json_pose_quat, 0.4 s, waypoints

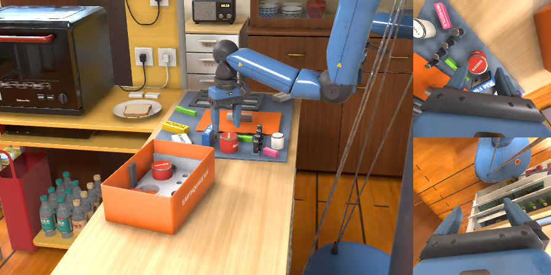R 145 -218 120, 0 0 -100, 0 100 0, 94. L 444 233 101, 0 1 -100, 63 78 1, 61. Base. Camera -119 1525 707, 40 -82 -42, -90 -43 -3
{"right": {"position": [0.145, -0.218, 0.120], "rotation": [0.000, 0.000, 1.000, -0.002], "gripper": 0.094}, "left": {"position": [0.444, 0.233, 0.101], "rotation": [0.001, 0.333, 0.943, 0.004], "gripper": 0.061}, "base": [0.000, 0.000, 0.000]}

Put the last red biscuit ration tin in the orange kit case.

{"left": {"position": [0.440, 0.221, 0.092], "rotation": [0.001, 0.330, 0.944, 0.001]}}
